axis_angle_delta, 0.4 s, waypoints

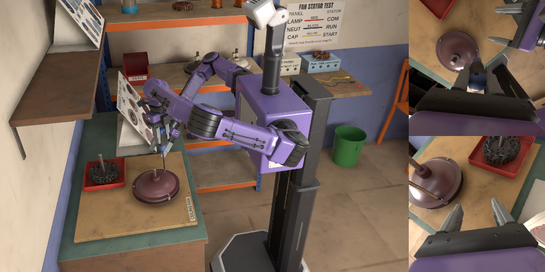R 465 -203 86, 57 41 -71, 58 -81 0, 66. L 446 -95 225, -2 2 -100, -83 -56 1, 33. Base. Camera 510 1072 988, -17 -82 -55, -98 21 -1

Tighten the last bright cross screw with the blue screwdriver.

right position: 0.0 -0.1 0.0; rotation: -0.75 0.60 -0.29 0.2
left position: 0.0 -0.1 0.1; rotation: 0.00 -0.01 1.00 61.7; gripper: 0.0
base: 0.0 0.0 0.0
